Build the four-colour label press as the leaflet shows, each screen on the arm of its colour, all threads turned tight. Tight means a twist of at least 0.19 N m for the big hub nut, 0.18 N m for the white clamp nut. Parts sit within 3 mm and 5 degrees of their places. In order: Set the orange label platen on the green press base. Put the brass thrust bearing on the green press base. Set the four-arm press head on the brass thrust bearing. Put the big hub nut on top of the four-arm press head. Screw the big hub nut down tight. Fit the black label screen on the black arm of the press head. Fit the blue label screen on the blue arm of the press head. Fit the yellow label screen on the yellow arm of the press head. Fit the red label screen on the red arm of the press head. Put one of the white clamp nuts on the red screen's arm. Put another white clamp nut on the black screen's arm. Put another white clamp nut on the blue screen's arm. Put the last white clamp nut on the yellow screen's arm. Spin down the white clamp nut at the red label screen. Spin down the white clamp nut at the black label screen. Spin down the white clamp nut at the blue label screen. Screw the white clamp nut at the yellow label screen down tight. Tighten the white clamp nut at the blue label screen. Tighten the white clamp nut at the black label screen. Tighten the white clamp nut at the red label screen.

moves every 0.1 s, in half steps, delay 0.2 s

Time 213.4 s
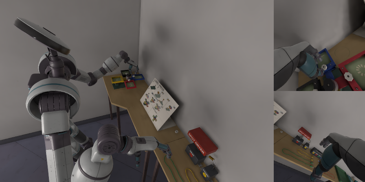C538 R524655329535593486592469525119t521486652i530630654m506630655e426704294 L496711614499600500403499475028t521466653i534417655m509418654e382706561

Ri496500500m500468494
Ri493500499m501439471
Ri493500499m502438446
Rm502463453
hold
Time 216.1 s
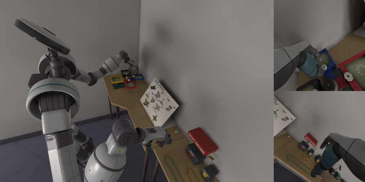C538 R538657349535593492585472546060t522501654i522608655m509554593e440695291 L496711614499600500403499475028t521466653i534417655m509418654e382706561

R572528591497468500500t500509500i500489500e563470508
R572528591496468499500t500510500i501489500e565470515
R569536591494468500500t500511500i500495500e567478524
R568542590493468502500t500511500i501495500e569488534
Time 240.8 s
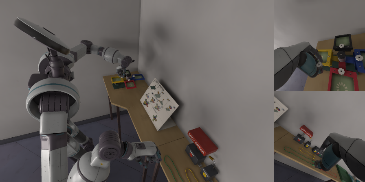C538 R524664329535593486592469525021t522529653i522587655m508554592e415705293 L463708589505600501582496442016t522460652i534424654m509423654e375633596

L509542550500480506500
L513528525502488504500
L506514508t499484495m499509496
hold
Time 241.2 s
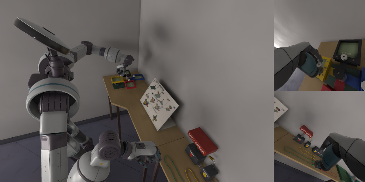C538 R524664329535593486592469525021t522529653i522587655m508554592e415705293 L461715604500600499591500458016t522460652i534424654m509423654e379635595

L501496499501500499500
hold
hold
L500502500t500486496m500508497
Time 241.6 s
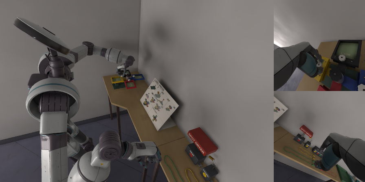C538 R524664329535593486592469525021t522529653i522587655m508554592e415705293 L462716604500600500591500459015t521459652i534424654m508423654e379635595

Lt499490497i499505499m500506497
hold
L500506497
L501514496t500489497
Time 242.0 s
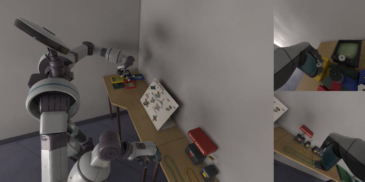C538 R524664329535593486592469525021t522529653i522587655m508554592e415705293 L462716604500600500591500459016t521460653i534424654m508423654e379635595

L501518496
L501516499
L500512500
L500510500
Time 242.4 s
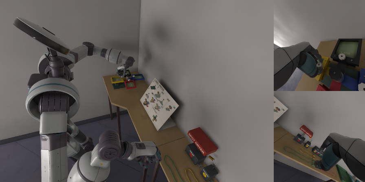C538 R524664329535593486592469525021t522529653i522587655m508554592e415705293 L462719603500600500591500459016t521460653i534424654m508423653e380637595

L500506500
hold
hold
hold
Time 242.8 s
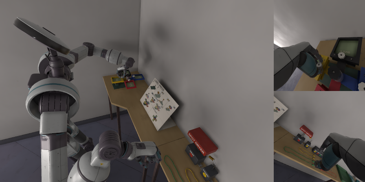C538 R524664329535593486592469525021t522529653i522587655m508554592e415705293 L462721603500600500591500459016t521460653i534424654m508423653e380637595

L500500500
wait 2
L500504500
L500508500
L500510500
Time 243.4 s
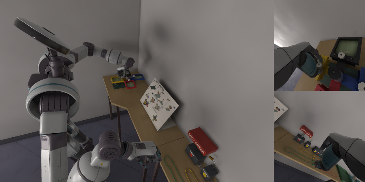C538 R524664329535593486592469525021t522529653i522587655m508554592e415705293 L462721603500600500591500459016t521460653i534424654m508423653e380637595

L500508500
L500508500t501487497i498506498m500507498
Lt501485495i498507497m500508497
Lt502483495i498508498m500509497
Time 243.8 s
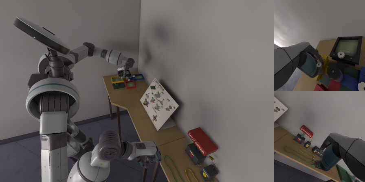C538 R524664329535593486592469525021t522529653i522587655m508554592e415705293 L462722603500600500591500459016t521460653i534424654m508423653e380638595

hold
Lt502482494i498509497m500510496
hold
hold
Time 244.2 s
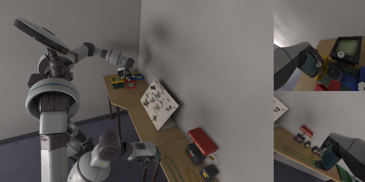C538 R524664329534593486592469525021t522529653i522587655m508554592e415705293 L462722603500600500591500459015t521460652i533425654m509423653e380638595

L500506500499544499500m500509497
L500506500499586499500e451480510
L500504500500606500500t502481494i499510497m500510496
L500506500500608500500
L501506501500610500500
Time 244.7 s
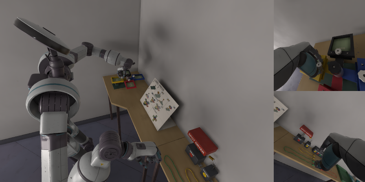C538 R524664329534593486592469525021t522529653i522587655m508554592e415705293 L462722603500600500569500428015t521459652i533424654m509423653e372635596

L501506501499602499500
L500506500500566497500e432480501
L501506501500528497500
hold
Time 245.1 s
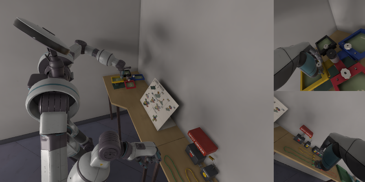C538 R523664329535593486592469525021t522529653i522587655m508554592e415705293 L462722603500600500502500400015t522459652i534425654m509424653e356631597

hold
Lt501482494i498508497
hold
hold
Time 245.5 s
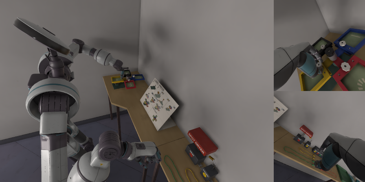C538 R524664328535593486592469525021t522529653i522587655m508554592e415705293 L462722603500600500499500400015t521460652i534425654m509424653e355631597

hold
Lt501485496i499506498m500507498
Lt500495499i500502500m500502500
Lt500501500i500499500m500499500
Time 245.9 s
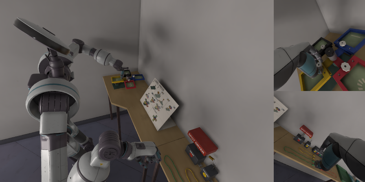C538 R524664329535593486592469525021t522529653i522587655m508554592e415705293 L462722603500600500499500400015t521460652i534425654m509424653e354631597

L503506500
Li500499500
Lt501500500i500499500m500499500
Lt501502500i500497500m500498500
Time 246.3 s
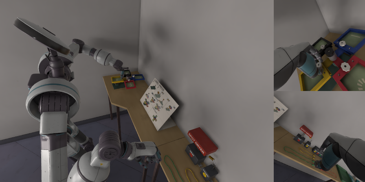C538 R524664329535593486592469525021t522529653i522587655m508554592e415705293 L462723603500600500499500400019t520462653i534424654m509422653e355631597

Lm500498500
Lt501502500
Lt501502500
L500502500t501502500
L500492500m500501500
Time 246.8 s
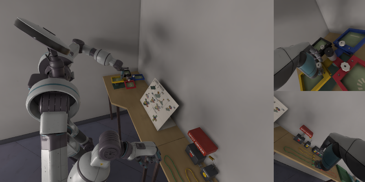C538 R524664329535593486592469525021t522529653i522587655m508554592e415705293 L462723603500600500499500400023t521463652i534421654m509420653e355631597

L500476500
L500454500i500499500m501500500
L500442500m500499500
L500458500t500501501i500498501
L501482499m500498501
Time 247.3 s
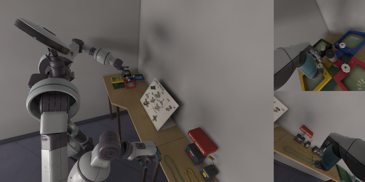C538 R524664329535593486592469525021t522529653i522587655m508554592e415705293 L462716603500600500499500400024t521465652i534420654m509420653e352629597

hold
Li500499500
hold
hold
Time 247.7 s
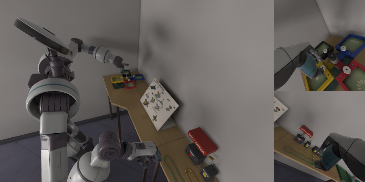C538 R524664329535593486592469525021t522529653i522587655m508554592e415705293 L462712603500600500499500400027t521466653i534419655m509418654e352629597

R508478515503498503500t500501500i500499500
R515456535503498505500t500503500i500496499
R519442563506496508500t500500501i500499500
R515444586508494509500t500499500
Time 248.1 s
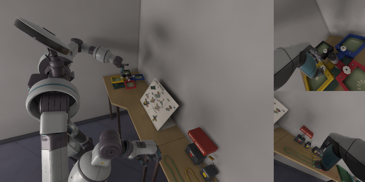C538 R525660332533594488592470525020t522530653i523586655m508554592e421701290 L462712603500600500499500400028t521466653i534418655m509418654e352629597

R509450601509494511500t500499500
R502458609509494511500 L499500501
R497466612510494509500
R494472612510494509500
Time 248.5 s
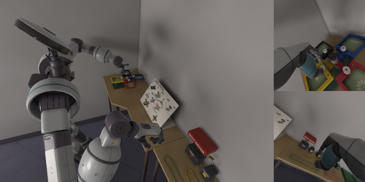C538 R526650352526596494593476527020t521530653i523587655m508554592e440684283 L462712603500600500499500400028t521466653i534418655m509418654e352629597

R492478614510494509500
R494482609510494509500
R494488585509494508500
R495492557507496504500
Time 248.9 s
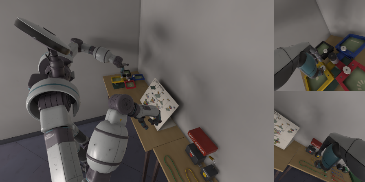C538 R524645375520598500594481529020t522530653i523587655m508554592e454660278 L462712603500600500499500400028t521466653i534418655m509418654e352629597

R495496541509496502500
R495496539
R497496540506498502500
R498496541504498504500
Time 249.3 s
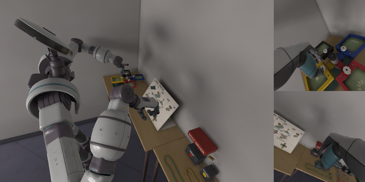C538 R523644385517599504594483530020t522530653i523587655m508554592e459646276 L462712603500600500499500400028t521466653i534418655m509418654e352629597

R497496543506498505500e538498520
R495496544e559550545
R497498546504496504500e566566556
R497498546504496504500
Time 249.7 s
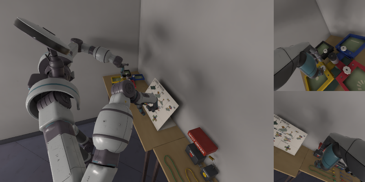C538 R521643394514599507594485530020t522530653i523587655m508554592e466643280 L462712603500600500499500400028t521466653i534418655m509418654e352629597

R496498547504498504500
R490498566504498504500
R488498591507496507500e587536591
R488500610509494508500e589516595
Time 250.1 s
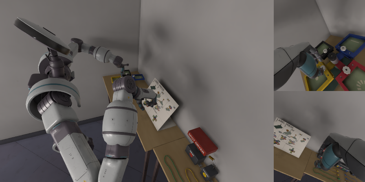C538 R519642407511599511594487532020t522530653i523587655m508554592e479653292 L462712603500600500499500400028t521466653i534418655m509418654e352628596

R488500615510494509500e580490585
R484502614510494509500e573490586
R482504613510494509500e566500591
R480506613510494509500e558496589
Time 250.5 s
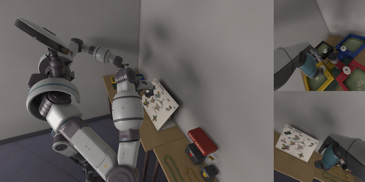C538 R516643431503598517593491535020t522530653i523587655m508554592e496653312 L462712603500600500499500400028t521466653i534418655m509418654e352629597

R481508614512494508500e551500591
R481512614512494508500e545516597
R483516613512494508500
R482514613512494508500
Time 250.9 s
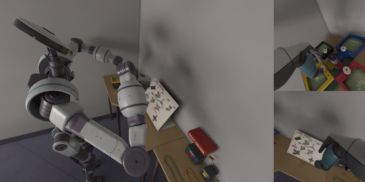C538 R512644451497597523592494538020t522530653i523587655m508554592e507654332 L462712603500600500499500400028t521466653i534418655m509418654e352629596

R481516612512494508500
R478520612512494508500
R478522612513496509500
R478524612513496509500e507530589
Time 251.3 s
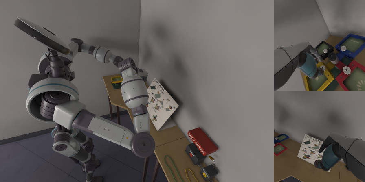C538 R507647475490595530591497542020t522530653i523587655m508554592e513660354 L462712603500600500499500400028t521466653i534418655m509418654e352629597

R480528610512496508500
R478530609513494506500
R477534608513494506500
R478538606513496506500
